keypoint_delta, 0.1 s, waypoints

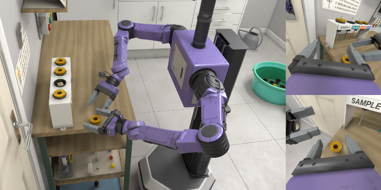R -150 875 973, -47 58 -66, -81 0 58, 73. L -152 854 868, -92 11 37, 38 0 93, 94. Base. Camera 961, 5 63 78, 100 -8 0

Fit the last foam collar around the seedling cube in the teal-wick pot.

R495532493496499504503499498 L499500500501500500501501500 B500500500
